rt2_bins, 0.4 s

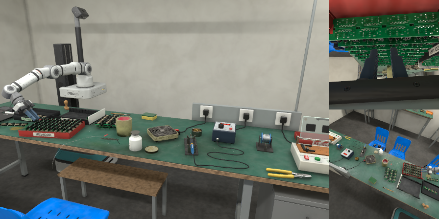R 236 -749 82, 70 8 -71, -17 98 -6, 20. Base. Camera 1426 -1806 569, -30 91 -30, 95 31 0

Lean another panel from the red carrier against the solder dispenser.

0 126 126 126 127 127 130 208 128 128 128
